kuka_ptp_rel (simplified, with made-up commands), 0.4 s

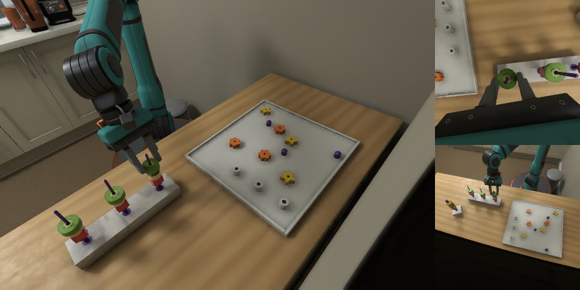R joints 29 -9 111 14 63 136, 571 -224 137, 34 6 -94, 19 -98 0, 39. Camera 975 -306 540, -58 42 -70, 63 77 -6

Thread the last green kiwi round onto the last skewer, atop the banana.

PTP_REL {A1 -0.02, A2 0.08, A3 0.58, A4 0.08, A5 -0.65, A6 -0.16}
GRIP(36.7)
